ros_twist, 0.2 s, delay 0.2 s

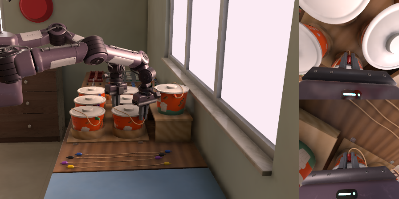R 652 -142 120, -2 12 -99, -98 -20 0, 12. L 612 69 119, -1 1 -100, 98 20 0, 12. Base. Camera -90 -1449 644, 49 83 -28, 86 -51 2

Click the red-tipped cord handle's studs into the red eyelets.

right_twist: {linear: {x: 0.000, y: 0.000, z: 0.000}, angular: {x: 0.00, y: 0.00, z: 0.00}}
right_gripper: {position: 0.008}
left_twist: {linear: {x: 0.001, y: -0.007, z: 0.001}, angular: {x: 0.00, y: 0.00, z: 0.00}}
left_gripper: {position: 0.008}
cmd_vel: {linear: {x: 0.000, y: 0.000}, angular: {z: 0.00}}
